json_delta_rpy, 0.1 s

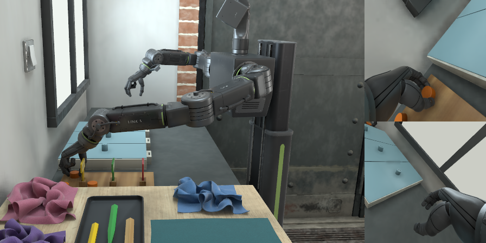R 410 -399 152, 0 1 -100, 99 10 0, 39, tips 13 13 104, 20 65 105, 6 66 105, -9 34 55, -18 33 50. L 701 246 23, 0 0 -100, -91 41 0, 23, tips 13 -22 104, 20 -57 105, 5 -57 105, -8 -33 49, -17 -33 45. Base. Camera 695 1467 501, -26 -93 -25, -96 26 3

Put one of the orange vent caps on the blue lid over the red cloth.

{"left": {"position": {"x": 0.0, "y": 0.0, "z": 2.6}, "grip": 0.11, "thumb": {"thumb_x": -0.6, "thumb_y": 1.9, "thumb_z": 0.7}, "ring": {"ring_x": -0.9, "ring_y": -0.9, "ring_z": -0.5}}}
